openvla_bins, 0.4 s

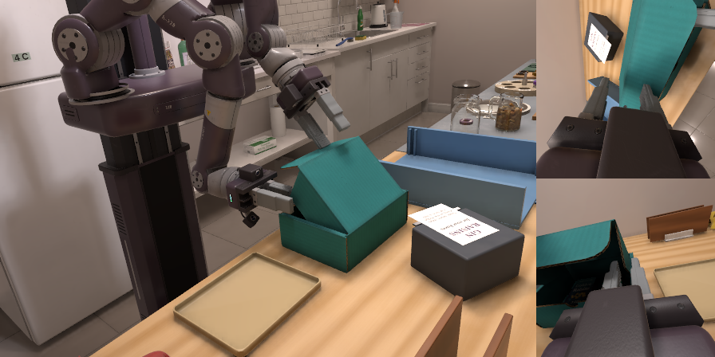R 42 40 757, 74 20 -64, -67 36 -65, 20. L 119 -86 804, 55 82 -16, -47 46 75, 52. Base. Camera 1283, -9 -92 -39

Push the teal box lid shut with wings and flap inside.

104 115 103 122 72 153 55 128 128 128 128 128 128 142 128 128 128
